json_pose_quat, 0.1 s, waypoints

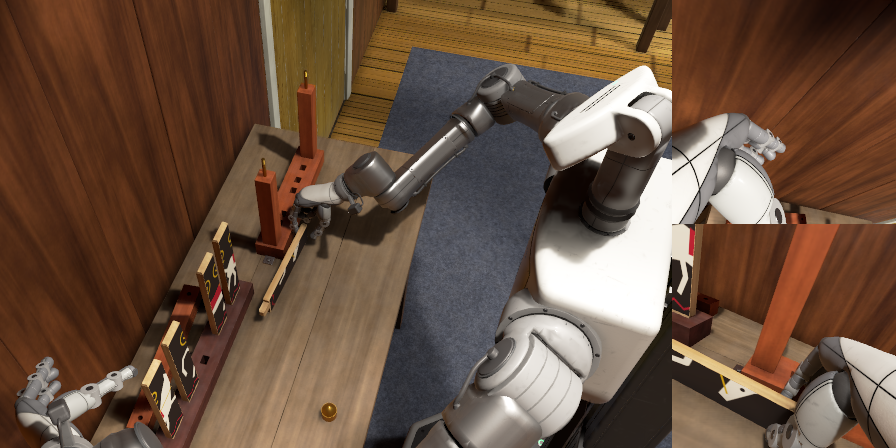R 615 -204 41, 11 27 -96, 99 9 14, 13, tips 15 31 135, 16 73 136, 7 47 80, -11 43 71. L 619 436 487, 12 -91 -40, -92 -25 29, 104, tips 9 10 133, 25 -112 135, 7 -113 135, -11 -113 131. Base. Camera 155 692 1305, 25 -58 -78, -92 -39 0
{"right": {"position": [0.615, -0.204, 0.041], "rotation": [0.048, -0.662, -0.735, -0.138], "gripper": 0.013, "thumb": [0.015, 0.031, 0.135], "index": [0.016, 0.073, 0.136], "middle": [0.007, 0.047, 0.080], "ring": [-0.011, 0.043, 0.071]}, "left": {"position": [0.619, 0.436, 0.487], "rotation": [0.422, 0.709, -0.444, 0.350], "gripper": 0.104, "thumb": [0.009, 0.010, 0.133], "index": [0.025, -0.112, 0.135], "middle": [0.007, -0.113, 0.135], "ring": [-0.011, -0.113, 0.131]}, "base": [0.000, 0.000, 0.000]}

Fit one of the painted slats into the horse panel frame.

{"right": {"position": [0.615, -0.205, 0.041], "rotation": [0.047, -0.662, -0.735, -0.138], "gripper": 0.003, "thumb": [0.017, 0.039, 0.135], "index": [0.017, 0.067, 0.136]}, "left": {"position": [0.619, 0.436, 0.488], "rotation": [0.419, 0.708, -0.442, 0.357]}, "base": [0.000, 0.000, -0.001]}
